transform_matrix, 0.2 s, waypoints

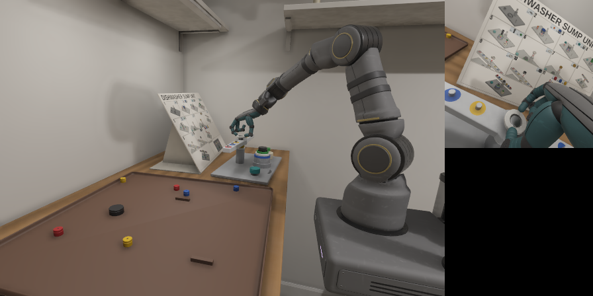R 441 -264 113, 8 24 -97, 96 -29 0, 17, tips 14 18 91, 15 58 92, 5 37 57. Base. Camera 265 622 283, 26 -94 -23, -96 -27 3
matrix: 0.275 0.958 0.076 0.441 0.928 -0.285 0.240 -0.264 0.252 0.005 -0.968 0.113; gripper: 0.017; thumb: 0.014 0.018 0.091; index: 0.015 0.058 0.092; middle: 0.005 0.037 0.057
base: 0.000 0.000 0.000

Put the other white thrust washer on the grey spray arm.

matrix: 0.274 0.959 0.076 0.441 0.928 -0.285 0.239 -0.263 0.251 0.005 -0.968 0.107; gripper: 0.014; thumb: 0.013 0.019 0.090; index: 0.015 0.054 0.091
